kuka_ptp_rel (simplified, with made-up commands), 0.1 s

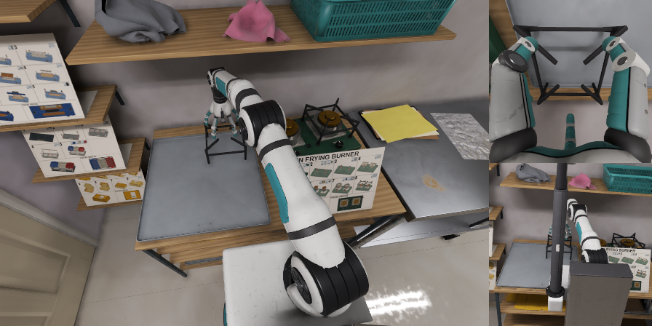R joints -14 65 45 0 70 -23, 772 177 189, 0 0 -100, 80 59 0, 152, tips 0 -84 147, 79 -26 147, 49 68 147, -50 68 147, -80 -26 147. Torso joints 839. Base. Camera 17 178 896, 59 -8 -81, -14 -99 0

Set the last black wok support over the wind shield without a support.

PTP_REL {A1 -0.02, A2 0.42, A3 -0.10, A4 0.00, A5 -0.31, A6 0.01}
GRIP(152.2)
